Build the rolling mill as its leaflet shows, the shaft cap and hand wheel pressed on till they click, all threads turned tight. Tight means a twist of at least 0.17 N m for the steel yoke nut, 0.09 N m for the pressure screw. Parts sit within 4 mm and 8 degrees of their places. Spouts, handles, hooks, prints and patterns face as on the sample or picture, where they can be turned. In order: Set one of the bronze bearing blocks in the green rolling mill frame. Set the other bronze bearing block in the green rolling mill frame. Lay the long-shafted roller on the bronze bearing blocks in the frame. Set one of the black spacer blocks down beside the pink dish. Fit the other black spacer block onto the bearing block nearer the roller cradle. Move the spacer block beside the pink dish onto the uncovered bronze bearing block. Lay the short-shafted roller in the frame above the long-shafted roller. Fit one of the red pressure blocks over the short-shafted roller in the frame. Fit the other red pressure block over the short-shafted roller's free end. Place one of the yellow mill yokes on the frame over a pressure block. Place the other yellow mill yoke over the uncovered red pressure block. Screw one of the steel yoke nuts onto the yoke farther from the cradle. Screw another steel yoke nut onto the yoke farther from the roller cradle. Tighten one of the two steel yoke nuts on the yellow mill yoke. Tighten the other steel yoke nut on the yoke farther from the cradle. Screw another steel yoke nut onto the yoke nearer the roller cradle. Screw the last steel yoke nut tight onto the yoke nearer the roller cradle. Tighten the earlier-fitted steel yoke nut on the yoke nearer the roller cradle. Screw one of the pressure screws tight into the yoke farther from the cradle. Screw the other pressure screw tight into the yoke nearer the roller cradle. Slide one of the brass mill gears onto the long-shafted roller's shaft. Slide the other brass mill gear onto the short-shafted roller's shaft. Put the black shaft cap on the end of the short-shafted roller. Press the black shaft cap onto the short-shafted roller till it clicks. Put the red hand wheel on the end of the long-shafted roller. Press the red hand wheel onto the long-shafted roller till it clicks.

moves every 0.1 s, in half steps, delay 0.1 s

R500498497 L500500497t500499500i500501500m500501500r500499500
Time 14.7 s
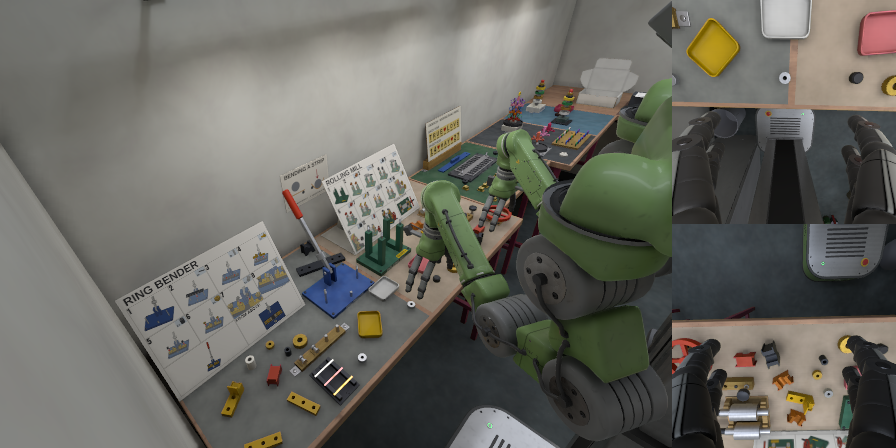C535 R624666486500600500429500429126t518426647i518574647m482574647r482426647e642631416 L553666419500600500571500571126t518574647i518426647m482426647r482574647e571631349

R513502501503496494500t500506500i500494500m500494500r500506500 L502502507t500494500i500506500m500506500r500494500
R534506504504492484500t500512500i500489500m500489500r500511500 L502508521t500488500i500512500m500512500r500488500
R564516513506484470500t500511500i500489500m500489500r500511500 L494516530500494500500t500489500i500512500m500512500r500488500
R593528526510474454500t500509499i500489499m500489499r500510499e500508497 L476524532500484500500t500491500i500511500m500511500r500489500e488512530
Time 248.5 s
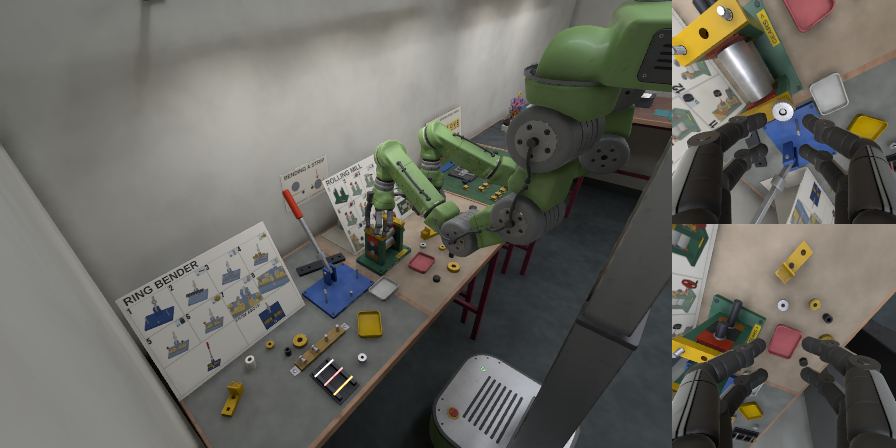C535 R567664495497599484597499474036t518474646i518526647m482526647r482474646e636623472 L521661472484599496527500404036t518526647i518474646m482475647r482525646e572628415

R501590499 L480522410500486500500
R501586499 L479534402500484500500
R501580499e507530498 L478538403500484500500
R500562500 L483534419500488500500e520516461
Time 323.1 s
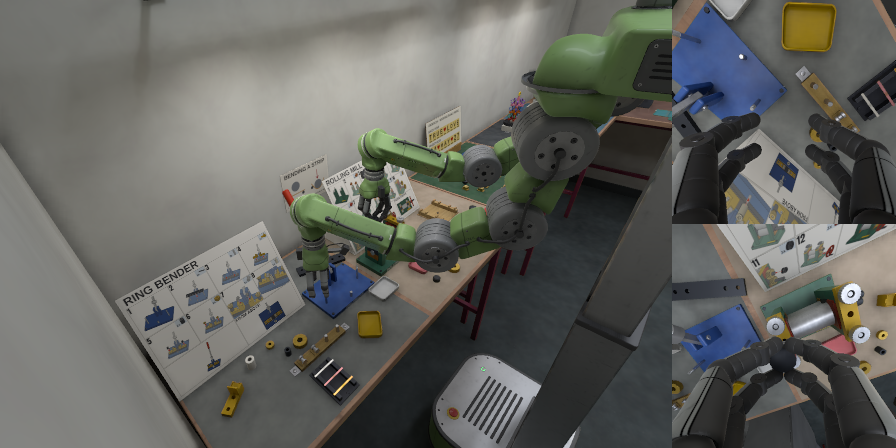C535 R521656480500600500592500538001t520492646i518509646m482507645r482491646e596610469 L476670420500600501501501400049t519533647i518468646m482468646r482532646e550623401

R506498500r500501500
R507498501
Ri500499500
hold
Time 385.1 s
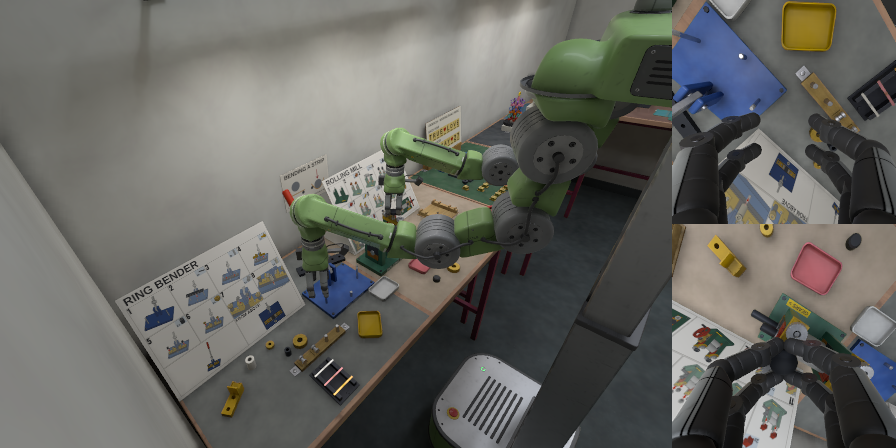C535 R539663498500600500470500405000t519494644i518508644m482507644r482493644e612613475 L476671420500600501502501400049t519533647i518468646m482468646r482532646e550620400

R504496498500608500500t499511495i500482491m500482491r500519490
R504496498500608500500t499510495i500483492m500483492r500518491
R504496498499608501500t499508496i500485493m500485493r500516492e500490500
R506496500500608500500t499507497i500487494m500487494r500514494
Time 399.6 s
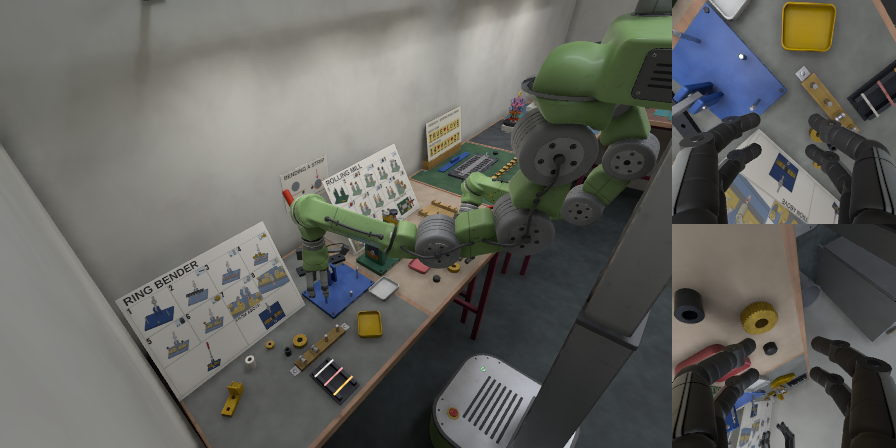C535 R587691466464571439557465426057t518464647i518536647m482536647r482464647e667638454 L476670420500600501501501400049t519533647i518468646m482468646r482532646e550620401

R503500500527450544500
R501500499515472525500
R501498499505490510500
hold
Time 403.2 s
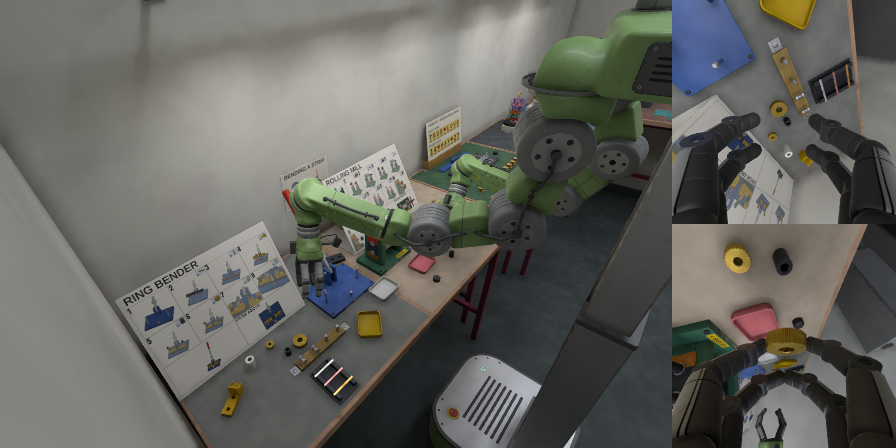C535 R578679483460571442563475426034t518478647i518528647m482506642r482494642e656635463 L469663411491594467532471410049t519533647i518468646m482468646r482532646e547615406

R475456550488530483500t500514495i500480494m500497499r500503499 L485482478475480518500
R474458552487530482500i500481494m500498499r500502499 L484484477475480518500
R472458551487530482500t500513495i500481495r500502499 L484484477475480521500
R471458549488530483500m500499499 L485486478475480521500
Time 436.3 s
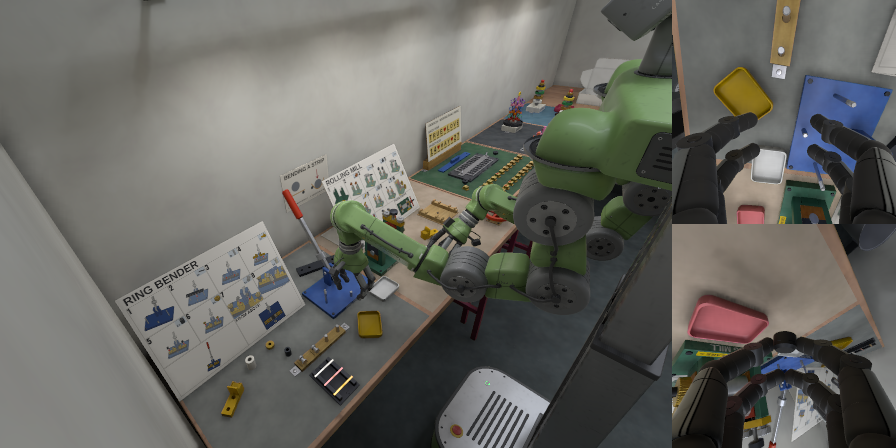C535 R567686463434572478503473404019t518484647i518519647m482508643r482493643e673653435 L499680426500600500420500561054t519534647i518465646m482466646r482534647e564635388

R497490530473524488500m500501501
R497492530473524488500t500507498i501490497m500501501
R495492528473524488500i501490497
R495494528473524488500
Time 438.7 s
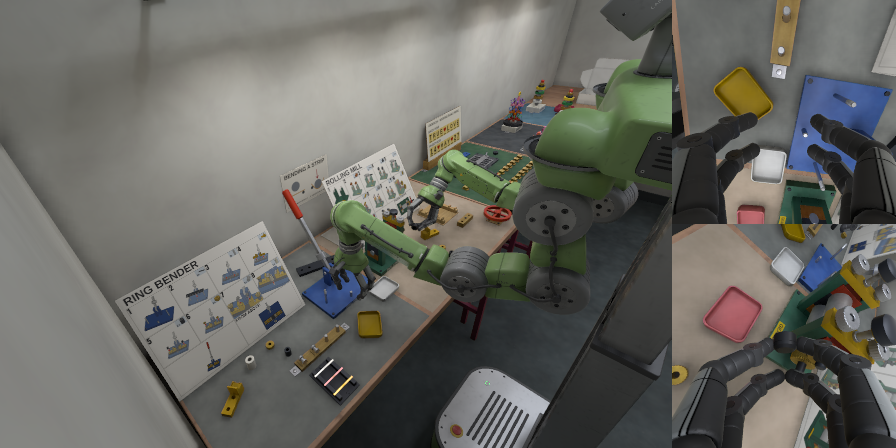C535 R559680500446572458416453527020t518484647i518519647m482508643r482493643e641640465 L500680426500600500420500561054t519534647i518465646m482466646r482534647e564635388

R492494526477526481500i502489496
R492496526477526481500i502489496m500500501r500499500
R492496526477524481500i502489496
R492498523477524481500i502489497
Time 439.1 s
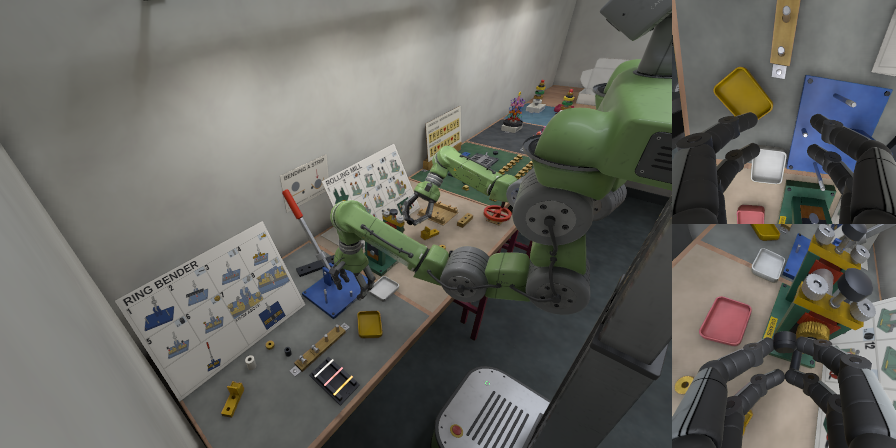C535 R557679506448572454418471549019t518484647i518519647m482508644r482493643e637636472 L499680426500600500420500561054t519534647i518465646m482466646r482534647e564635388

R491500522478524482500i502490497
R488504519478524482500t500507497i502490497
R486510515481522482500i502490497
R486520506485516486500t500507498i502490497m500501500
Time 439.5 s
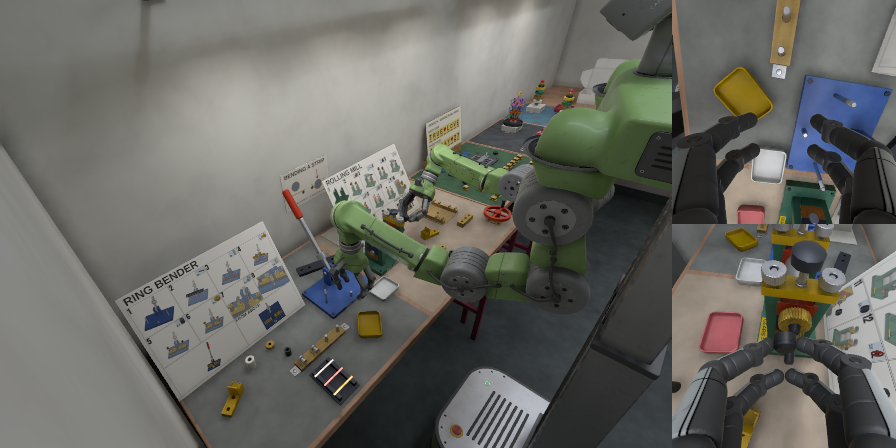C535 R554680510449571451425492566020t518484647i518519647m482508644r482492643e633631478 L500680426500600500420500561054t519534647i518465646m482466646r482534647e564635388

R487524499491510492500i502489496m500500499
R493516496i502489496r500501500
Rt500508497i502489496
Ri502490497r500500501
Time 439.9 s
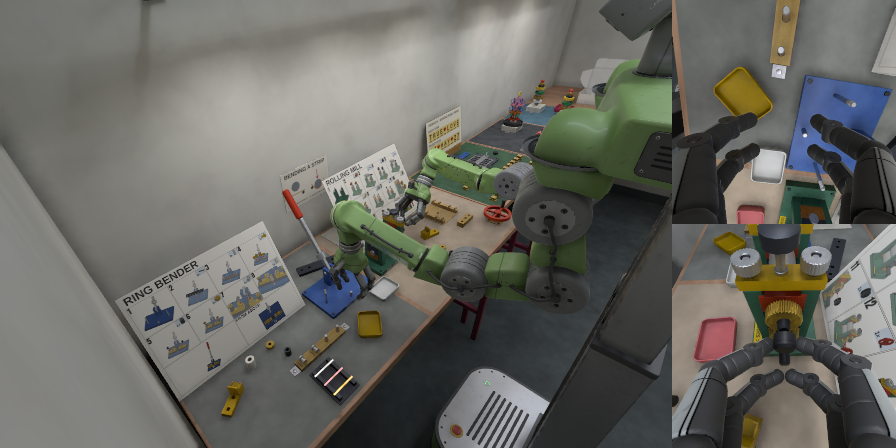C535 R552684511450571450429500571020t518483647i518519647m482508643r482492643e630631481 L499680426500600500420500561054t519534647i518465646m482466646r482534647e564635388

Ri502490497r500499500
Rt500507497i503490497m500501500
R497500494500498500500i503490497
R493502490500494500500i503490497
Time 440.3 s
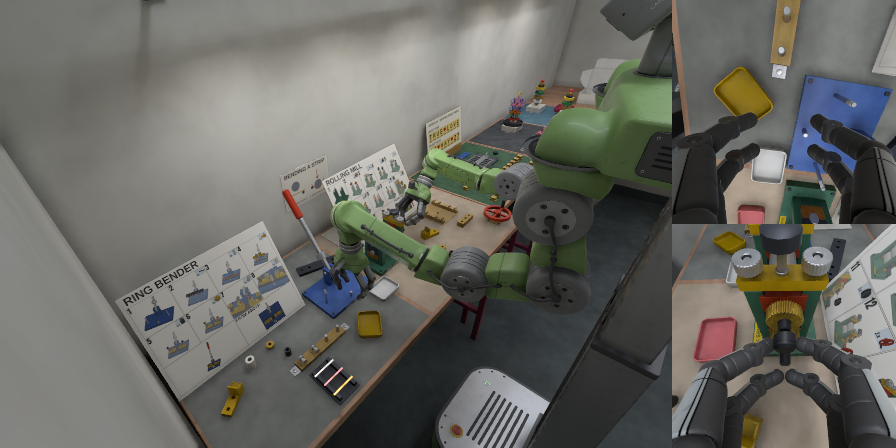C535 R552684511450571450429500570020t518484647i518519647m482509643r482492643e630631481 L500680426500600500420500561054t519534647i518465646m482466646r482534647e564635388

R491500489t500508497i503488496m500499500r500501500
R491498489t500509497i503488496m500498500r500502500
Ri503488496
Ri503488496
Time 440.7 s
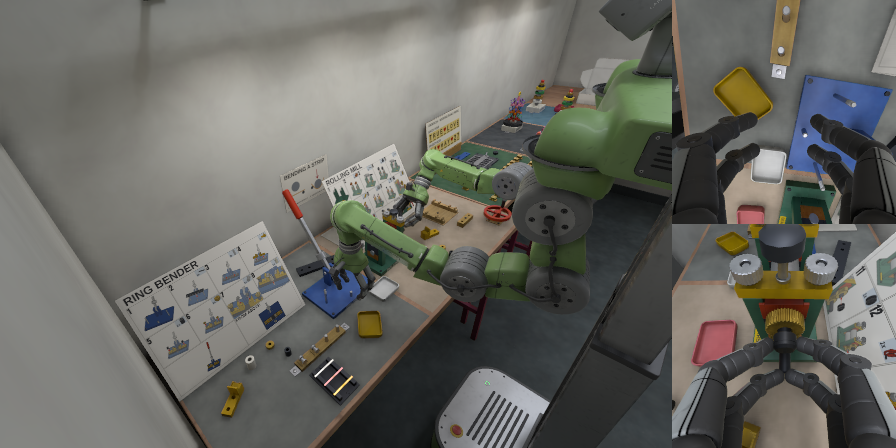C535 R549684509452571449427500569019t518484647i518519647m482508643r482493644e628631481 L499680426500600500420500561054t519534647i518465646m482466646r482534647e564635388

Ri503488496
Ri503489497
R501500499t500507498i503489497m500501500r500499500
R497498494i503489497
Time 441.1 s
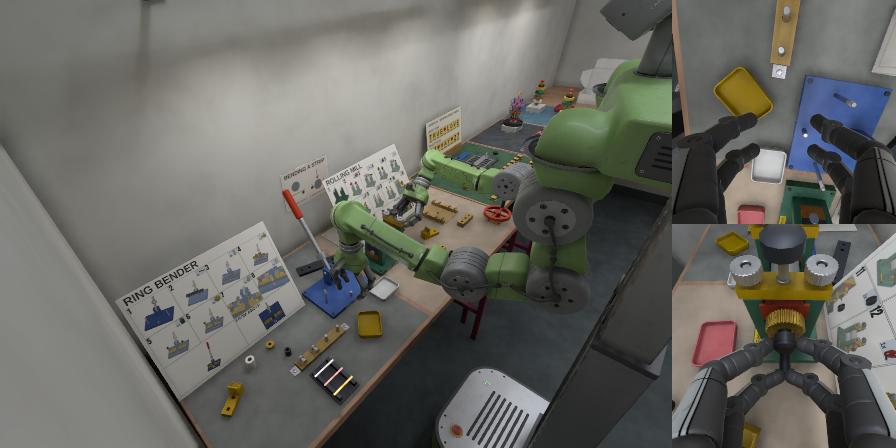C535 R550684509452571449427500569019t518484647i518519647m482508644r482493644e628631481 L500680426500600500420500561054t519534647i518465646m482466646r482534647e564635388

R493498490i503489496
Ri503490497m500501501
Ri503491497r500499500
Rt500508497i503490497m500499500r500501500
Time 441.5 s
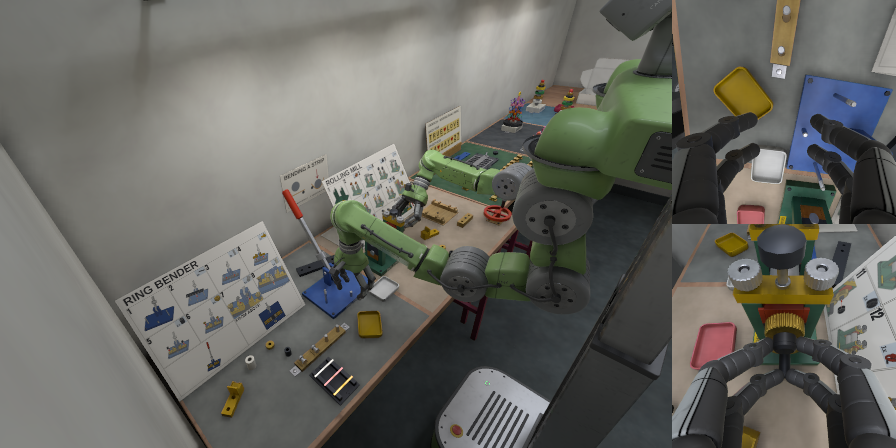C535 R549684508452571449427500569019t518484647i518519647m482509644r482492644e628631480 L500680426500600500420500561054t519534647i518465646m482466646r482534647e564635388

Rt500509496i503488496m500498498r500502499
Rt500507497i502490497m500498499
Rt500502499i501497499m500500501r500500499
Rt500499500i500501500m500502501r500498500
Rt500499500m500503501r500497501
Rt500498500i500502500m500503500r500496501
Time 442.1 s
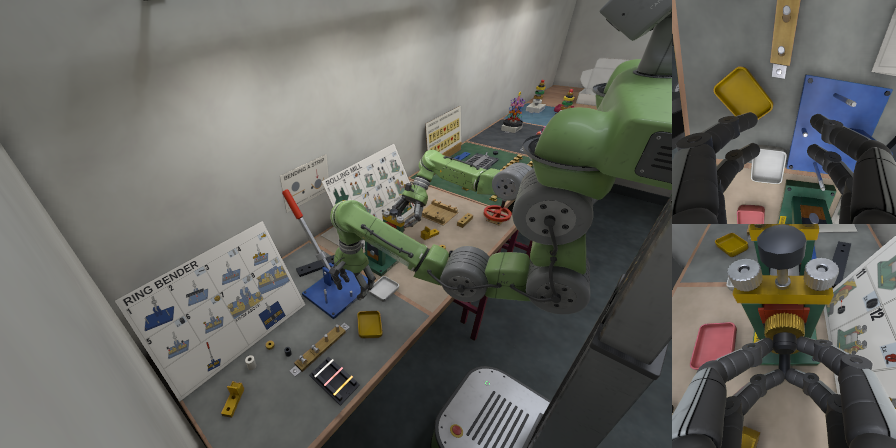C535 R549684508451571449427500569022t518482647i518520647m482509644r482492643e628631480 L500680426500600500420500561054t519534647i518465646m482466646r482534647e564635388

Rt500498500i500503500m500504500r500496501
Rt500494500i500507500m500508501r500492501
Rt500493500i500511501m500512502r500488502
Ri500512501m500511502r500488502
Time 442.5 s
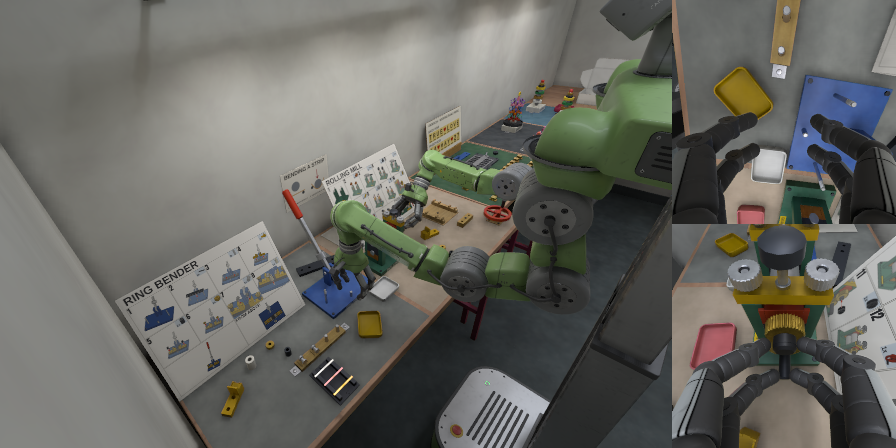C535 R549684508451571449427500569029t518478647i518522646m482515645r482486644e628631480 L500680426500600500420500561054t519534647i518465646m482466646r482534647e564635388

Ri500506500m500508501
Ri500498500r500495501
Ri500495500
hold
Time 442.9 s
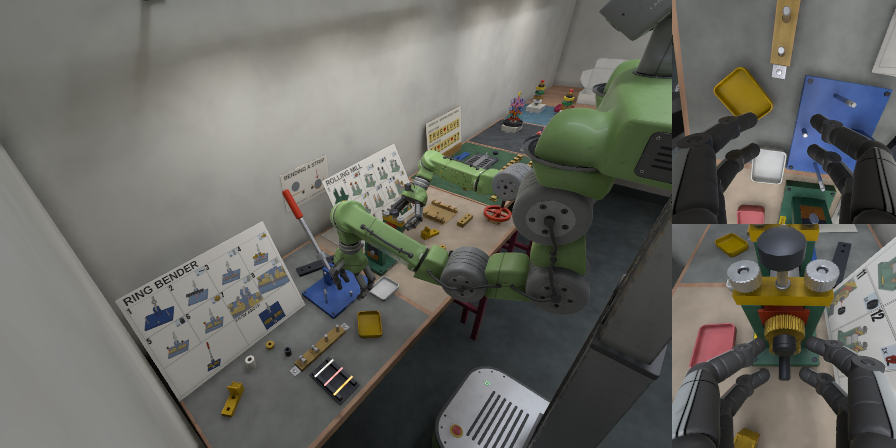C535 R548684507452571449427500569040t518474647i518529647m482525646r482476646e628631480 L499680426500600500420500561054t519534647i518465646m482466646r482534647e564635388

R509498505m500501500
R515500511503500497500
R516500515
R515500514503500497500
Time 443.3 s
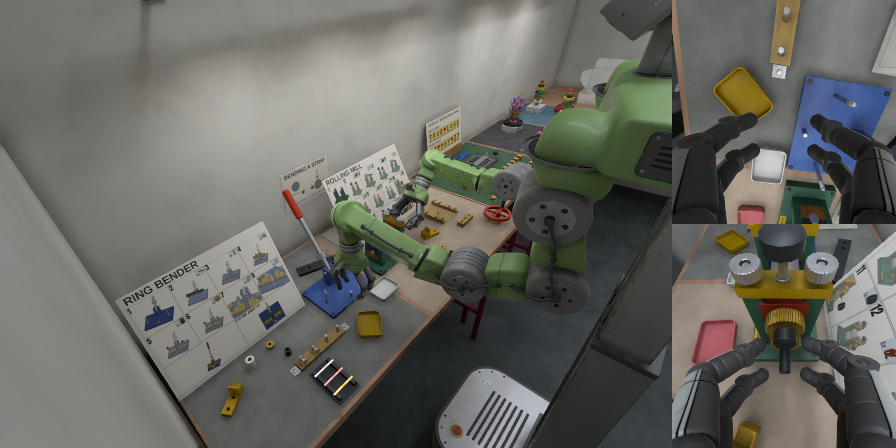C535 R550684509452572450427500569037t518474647i518526647m482525646r482475646e628631481 L499680426500600500420500561054t519534647i518465646m482466646r482534647e564635388

R510498510
R506498503501500499500
hold
hold
hold
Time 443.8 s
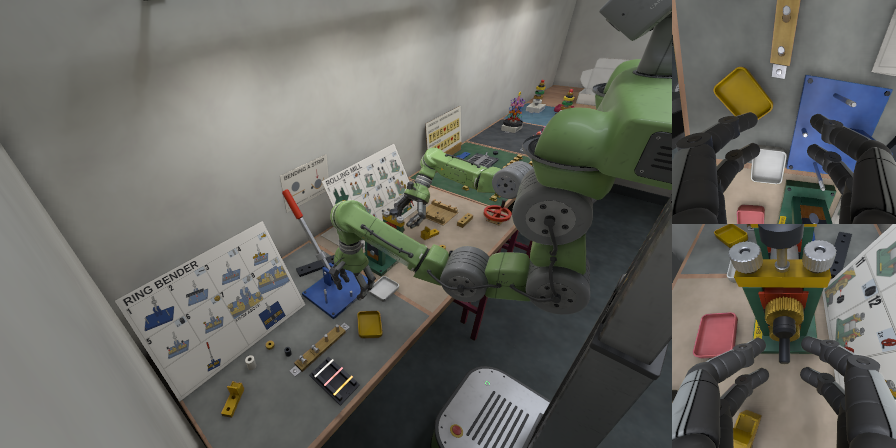C535 R552684511453573450427500569036t518474647i518526647m482526646r482475646e629630482 L500680426500600500420500561054t519534647i518465646m482466646r482534647e564635388

hold
Rt500506499i500494499m500495500r500504500
hold
Rt500506500i500495500r500505500
Rt500504500i500496500m500495500r500505500
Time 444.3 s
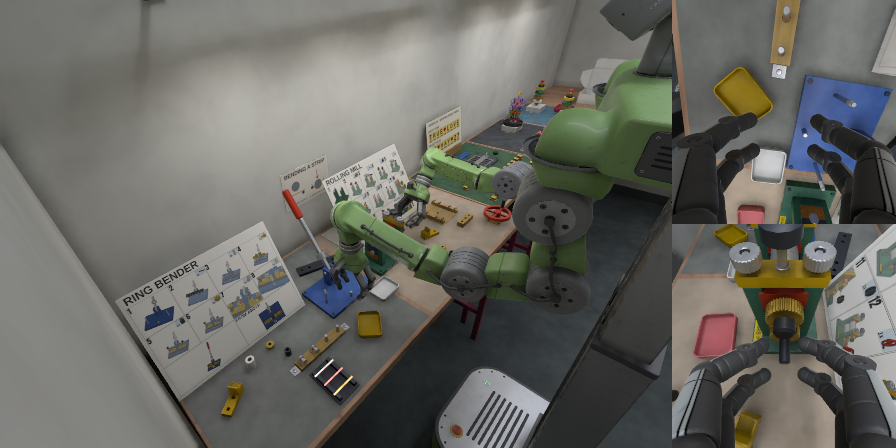C535 R552684511453573450427500569027t518479646i518522646m482522646r482478646e629630482 L500680426500600500420500561054t519534647i518465646m482466646r482534647e564635388

Rt500504500i500496500m500495500r500504500
Rt500505500i500495500r500505500
Rt500505500i500496500m500495500r500505500
Rt500505500i500496500m500495500r500505500
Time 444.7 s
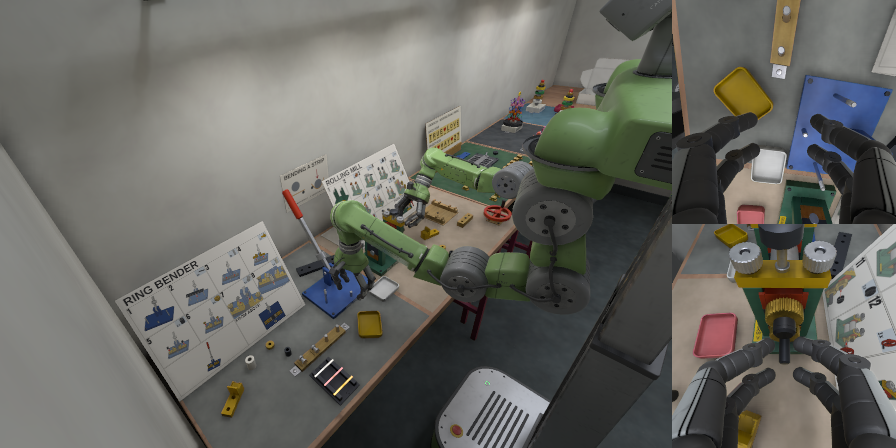C535 R552684511453573450427500569017t518484646i518517646m482517646r482483646e629630482 L500680426500600500420500561054t519534647i518465646m482466646r482534647e564635388

Rt500505500i500495500m500495500r500505500
Rt500505500m500495500r500505500
Rt500505500i500495500m500495500r500505500
Rt500505500i500495500m500495500r500505500
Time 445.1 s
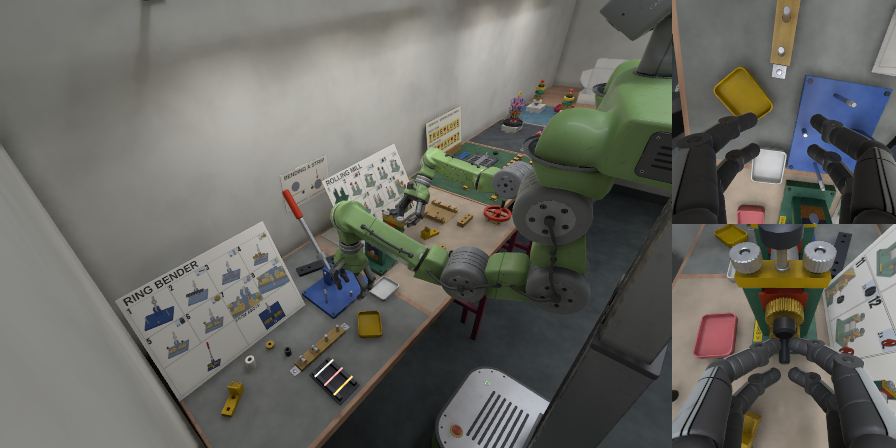C535 R552684511453573450427500569006t518491646i518512646m482511647r482489647e629630482 L500680426500600500420500561054t519534647i518465646m482466646r482534647e564635388

Rt500505500i500495500m500495500r500505500
Ri500495500m500495500r500505500
R498498496t500504498i500493497m500493497r500507497
R493498490t500516491i500476487m500477487r500523487
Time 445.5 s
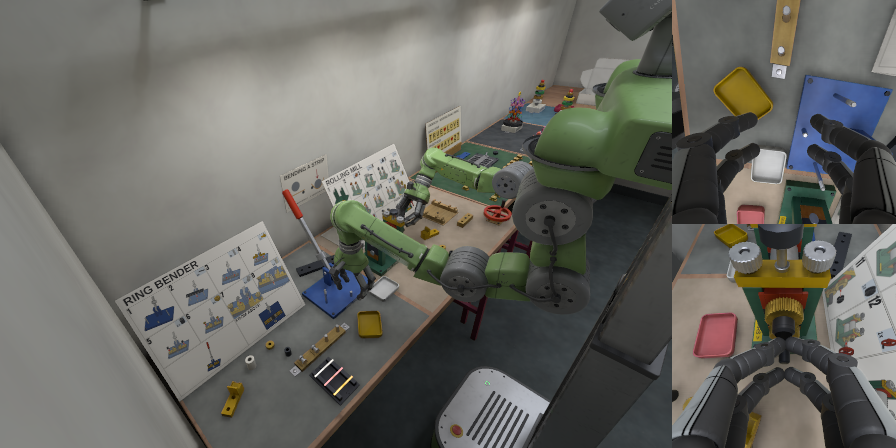C535 R552684511453573450427500569000t518495647i518509647m482507647r482493647e629630482 L500680426500600500420500561054t519534647i518465646m482466646r482534647e564635388

R490498485t500511495i500483492m500484492r500516492
R486496479t501511495i500482491m500484492r500516492
R482496475t501521487i500465477m500467478r500533478
R479498472t502530477i500452460m500455462r500544462
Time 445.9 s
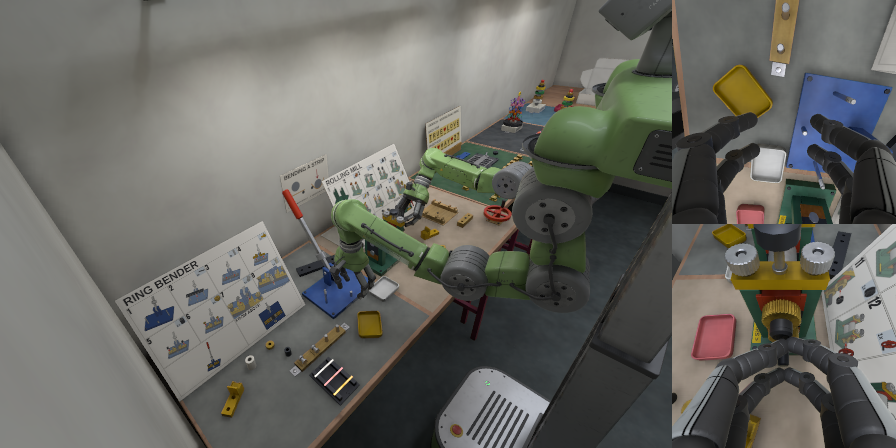C535 R551685510453573451428501569000t517499645i518509647m482505646r482495646e628630481 L500680427500600499421500561054t519534647i518465646m482466646r482534647e564635388

R478496471m500456462r500544462
R480496471500498503500i500453461
Rt502528479
hold
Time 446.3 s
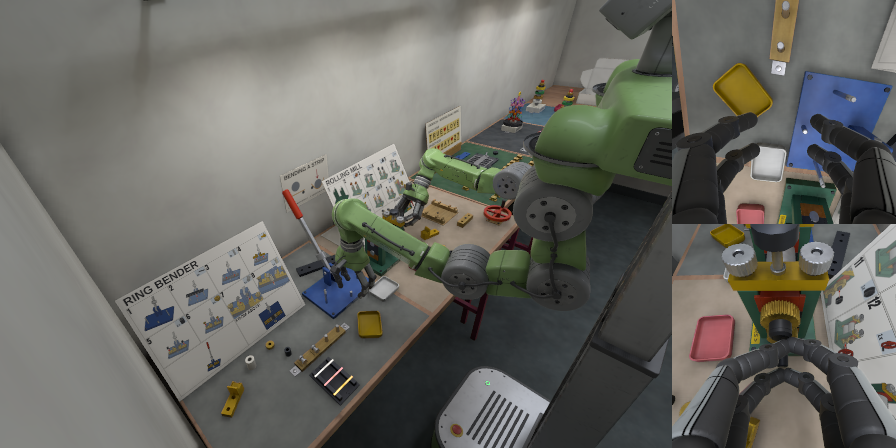C535 R550685510453573451428500570000t517500644i518509646m482504646r482495646e628630480 L500680427500600499421500561054t519534647i518465646m482466646r482534647e565635388

hold
R479494470
R476496467
hold
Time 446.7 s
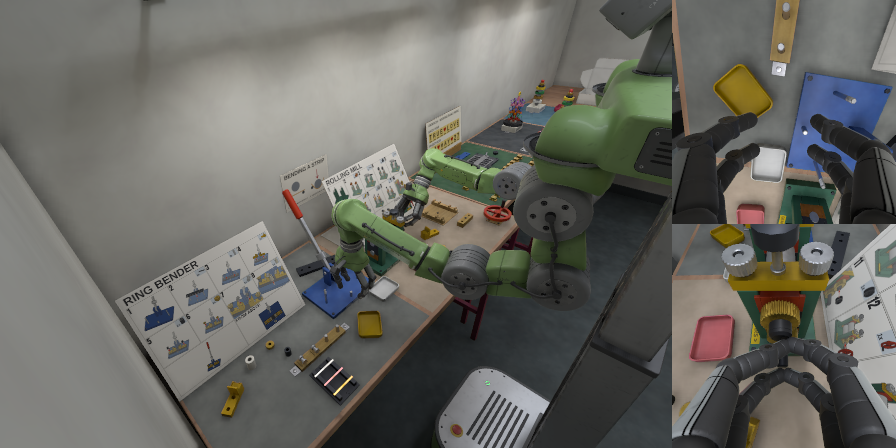C535 R550685510453574451428500570000t517500644i518509646m482504646r482495646e628630480 L500680427500600499421500561054t519534647i518465646m482466646r482534647e564635388

hold
hold
R486494476
R498496487
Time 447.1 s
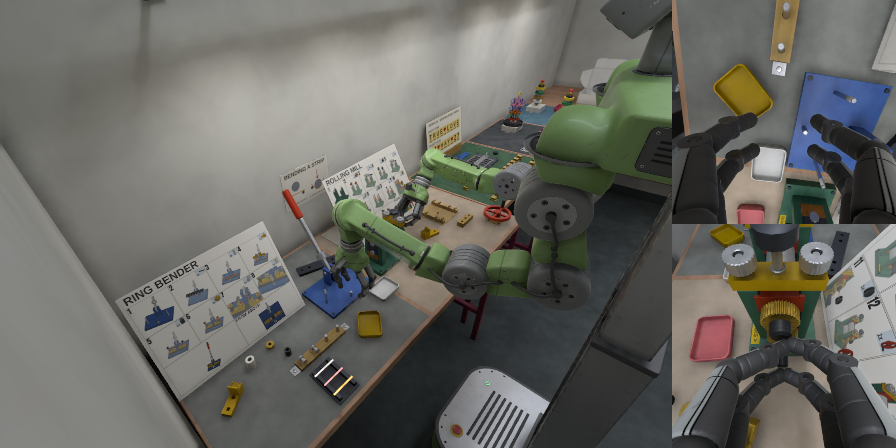C535 R550685510453573451428500570000t517500644i518509646m482504646r482495646e628630480 L500680427500600499421500561054t519534647i518465646m482466646r482534647e564635388

R506496497
R511496502
R511496502t501528479
hold
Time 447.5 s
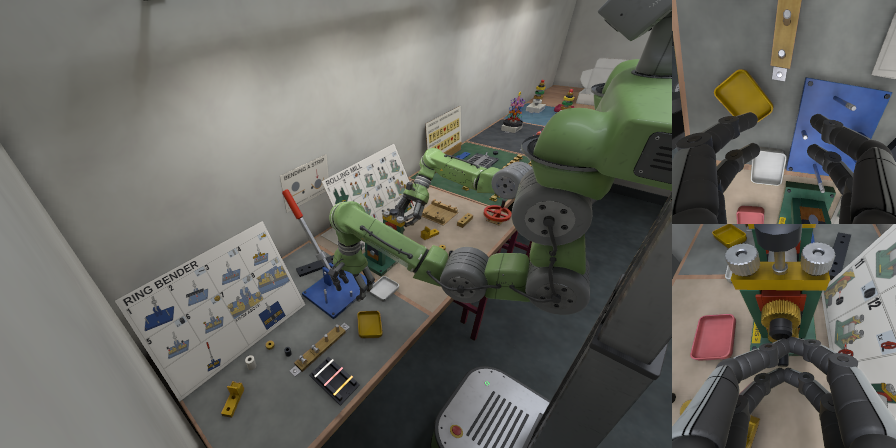C535 R551685511453573451427500569000t518500644i518509646m482504646r482495646e628630481 L499680425500600500420500560054t519534647i518465646m482466646r482534647e564635387

Rm500457463
hold
hold
hold
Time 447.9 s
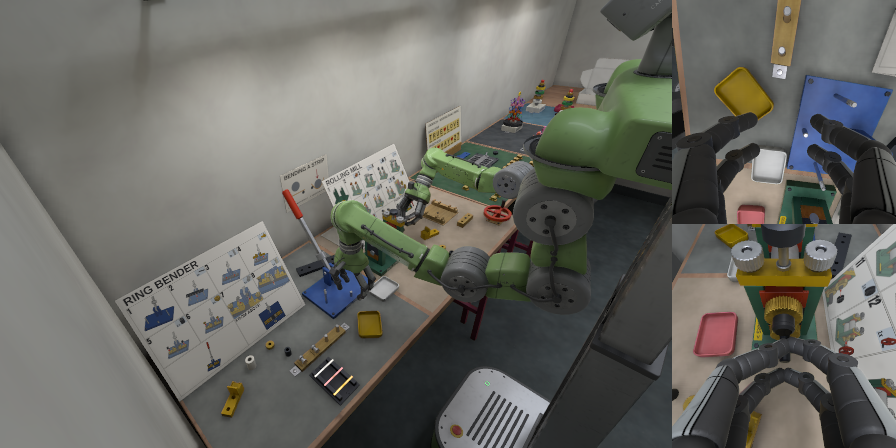C535 R552684511453573450427500569000t518500644i518509646m482504646r482495646e629630481 L500680426500600500420500561054t519534647i518465646m482466646r482534647e564635388

R516496512501500499500t501522486i500459471m500463472r500538472
R536492526503500497500t501488505i500493498m500498499r500503499
R561482537508500494500t501446507i500544505m500548506r500452506
R581474539514500488500t500434503i500564501m500567501r500433501
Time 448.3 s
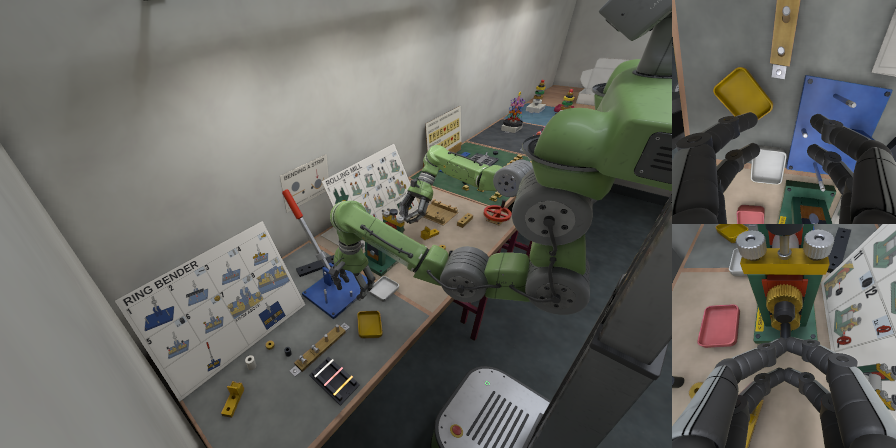C535 R557683515454574451427500569000t518494647i518507647m482506646r482494647e630629483 L499680426500600500420500561054t519534647i518465646m482466646r482534647e564635388

R592468539518500481500t500447497r500440498e529490492
R593466535519500479500t500474494i500531494m500531494
R592466533520500478500
R592468531522500477500
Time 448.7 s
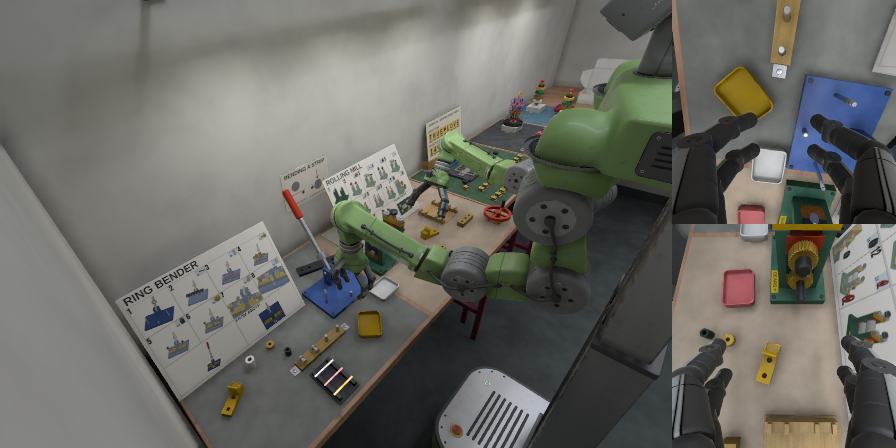C535 R576677524463585462428499569123t519431647i518569648m482569648r482431648e637627481 L500680426500600500420500561054t519534647i518465646m482466646r482534647e564635388

R590472529523500475500m500501499r500499499
R590474526525500474500t500501500
R589474525525500474500i500499499m500499499r500501500
R586476522525500474500
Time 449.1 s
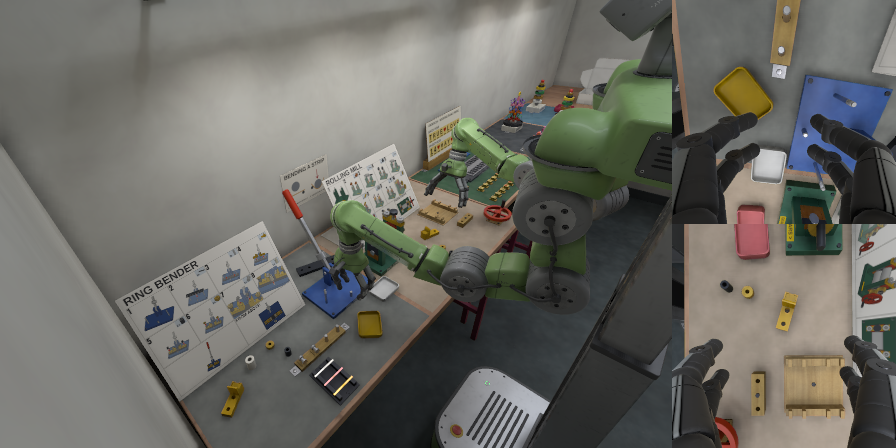C535 R595672531479595478428500569126t519429646i518571647m482571647r482429646e642624476 L500680426500600500420500561054t519534647i518465646m482466646r482534647e564635388

R583480520525500474500
R581484518527500474500
R580488514527498474500m500501500
R578490513526500472500
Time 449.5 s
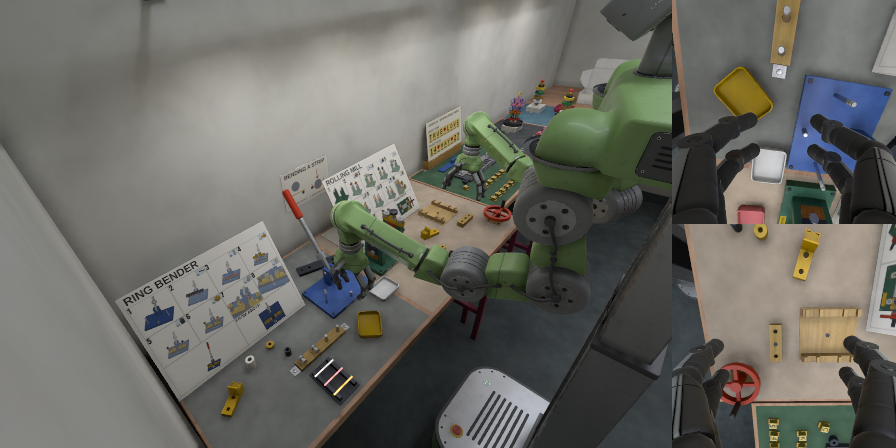C535 R613668536496600497428500570124t519430647i518570646m482569646r482430647e646625471 L500680426500600500420500561054t519534647i518465646m482466646r482534647e564635388

R574494511527500471500
R571498509529500472500
R568502506529500472500
R567506505529502472500
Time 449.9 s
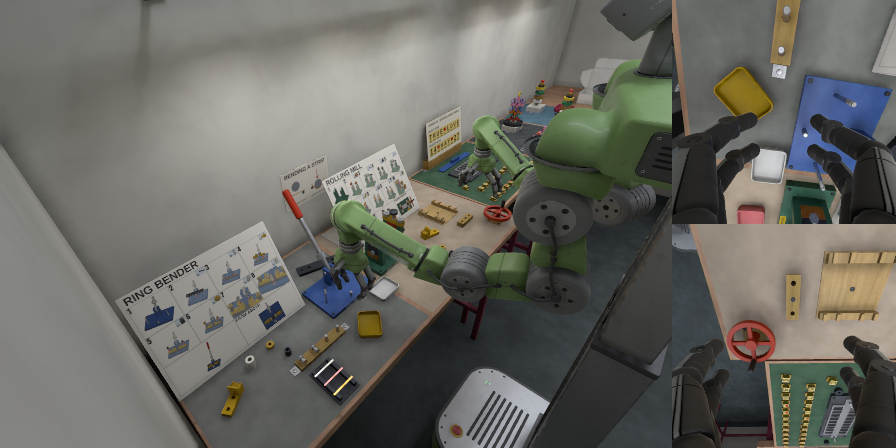C535 R629667539516597516428500569124t519430647i518570646m482570646r482430647e649631464 L500680426500600500420500561054t519534647i518465646m482466646r482534647e564635388

R561510502529502472500
R558514499527500471500
R554522495529500469500
R551528492529500472500
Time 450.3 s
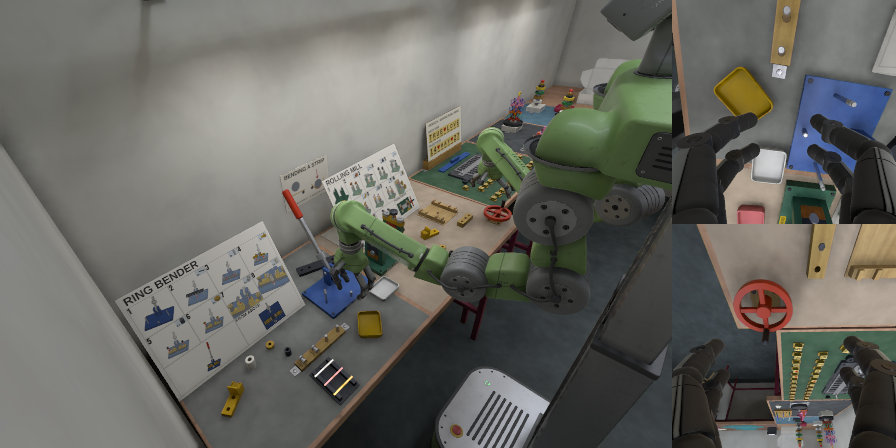C535 R642669540535587535429501570124t519430647i518570646m482570646r482430647e653641455 L500680426500600500420500561054t519534647i518465646m482466646r482534647e564635388

R544536491527500474500
R538540489526500475500
R525542491521500481500
R514536491514500488500
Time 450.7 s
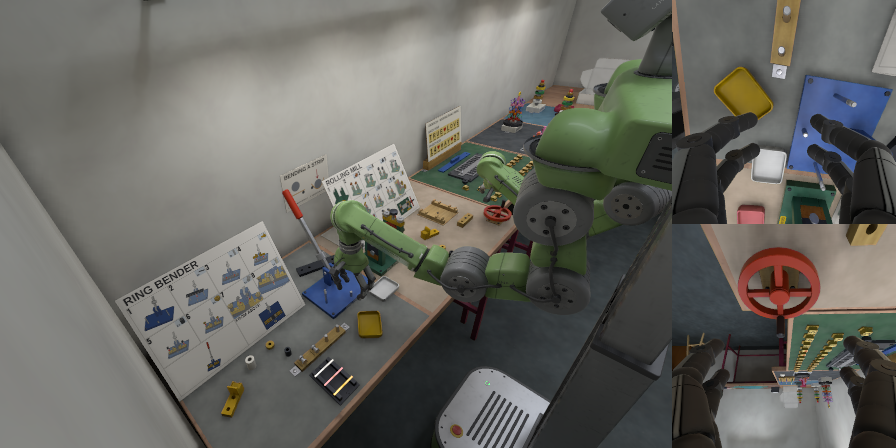C535 R651677539550571550429500570124t519430647i518570646m482570646r482430647e658648444 L500680426500600500420500561054t519534647i518465646m482466646r482534647e564635388

R507522496
hold
hold
hold
R500516500
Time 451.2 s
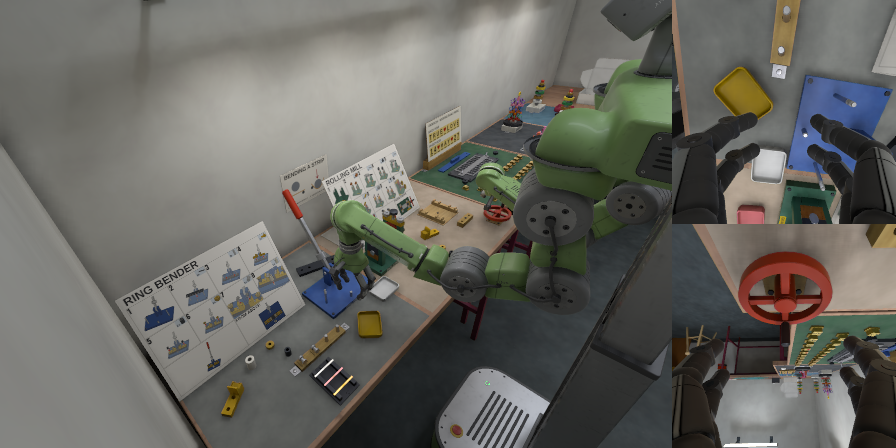C535 R653681538552567553429500570124t519430647i518570646m482570646r482430647e660650440 L500680426500600500420500561054t519534647i518465646m482466646r482534647e564635388

R499534501500502500500
R500546503
R500550503
R500544500
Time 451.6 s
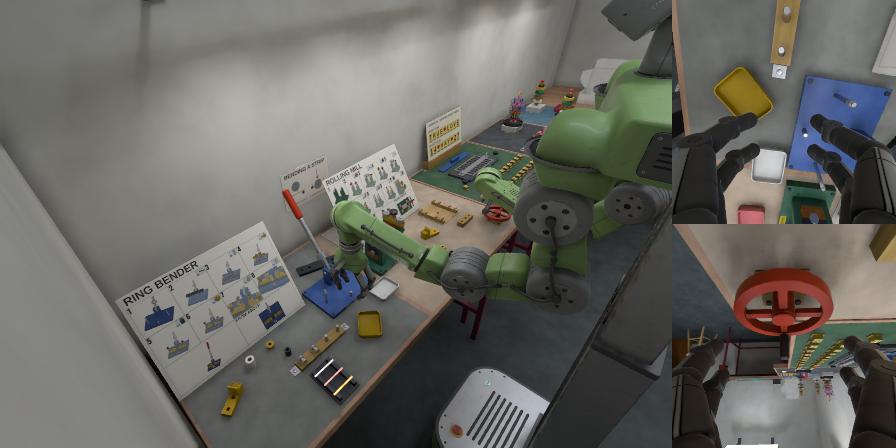C535 R652687539553567552429500571124t519430647i518570646m482570646r482430647e660651441 L500680426500600500420500561054t519534647i518465646m482466646r482534647e564635388

R501534499
R503520497
hold
hold
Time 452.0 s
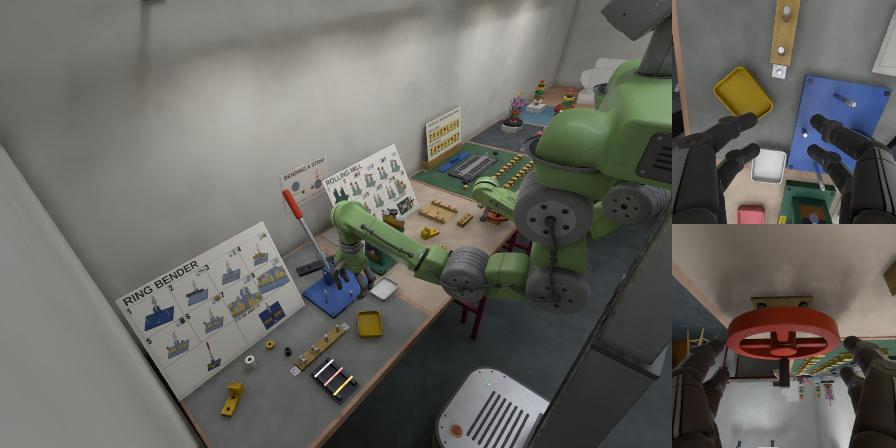C535 R652695539553567552429500571124t519430647i518570646m482570646r482430647e660653440 L500680426500600500420500561054t519534647i518465646m482466646r482534647e564635388

hold
Rt500506500i500493500m500493500r500506500
Rt500511500i500488500m500488500r500511500
Rt500511500i500487500m500487500r500512500
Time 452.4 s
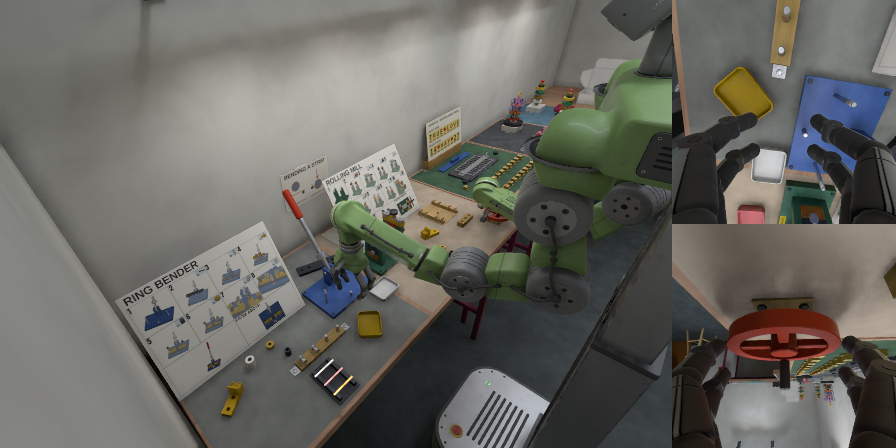C535 R652695539553567553429500571116t519434647i518566646m482566646r482433647e660653440 L500680426500600500420500561054t519534647i518465646m482466646r482534647e564635388

Rt500508500i500488500m500487500r500511500
Rt500505500i500487500m500487500r500511500
Rt500492500i500499500m500487500r500512500
Rm500487500r500511500
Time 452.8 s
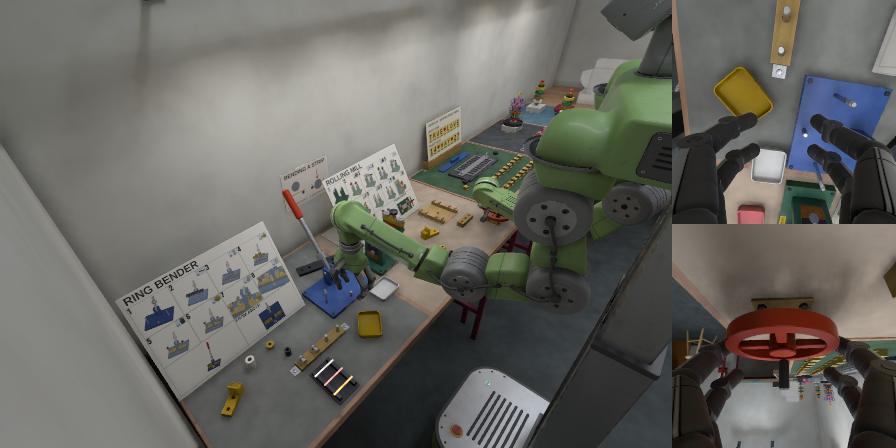C535 R652695539552567553429500571098t519441647i518556646m482550646r482448647e660653440 L500680426500600500420500561054t519534647i518465646m482466646r482534647e564635388

Rt500494500i500501501m500487501r500512500
Rm500489501r500512500
Rm500495500r500511500
Rm500496500r500505500
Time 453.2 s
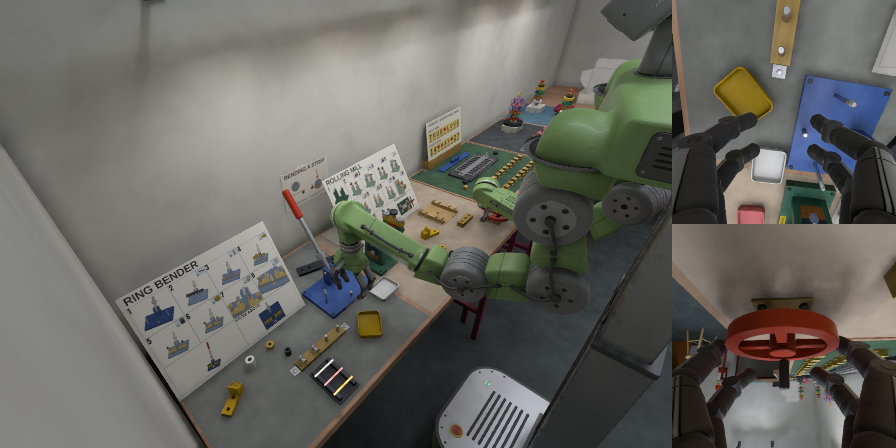C535 R652695539552567553429500571108t519434647i518558647m482536647r482462647e660653440 L500680426500600500420500561054t519534647i518465646m482466646r482534647e564635388

Rt500513501i500490501m500491498r500508499
Rt500532500i500467499m500470491r500527492
Rt500545495i500446490m500455479r500544480
Rt500544493i500439485m500459477r500542478
